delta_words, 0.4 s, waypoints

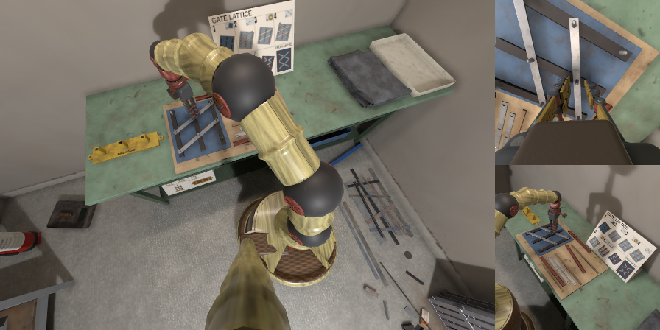R -262 647 517, 1 100 0, -74 1 67, 32. Base. Camera 713, 0 93 36, 100 -1 0

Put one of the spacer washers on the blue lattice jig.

R right 33 up 48 away 25 tipaway 12 tipleft 10
